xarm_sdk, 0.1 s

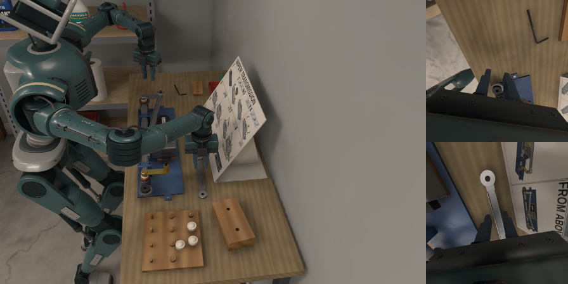R 514 -229 39, 0 0 -100, 100 -3 0, 25. L 341 260 112, 0 0 -100, 87 -50 0, 27. Base. Camera 395 -1144 928, 13 75 -65, 99 -14 4
right.set_servo_cartesian([513.5, -228.9, 39.1, -179.9, 0.0, 88.0])
right.set_gripper_position(190)
left.set_servo_cartesian([340.8, 260.4, 112.1, 180.0, 0.0, 60.0])
left.set_gripper_position(212)
base.move(0.0, 0.0, 0.0)

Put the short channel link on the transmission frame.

right.set_servo_cartesian([512.6, -229.3, 25.1, -179.9, 0.0, 88.0])
left.set_servo_cartesian([340.9, 260.3, 112.2, 180.0, 0.0, 60.0])
base.move(0.1, -0.1, 0.0)
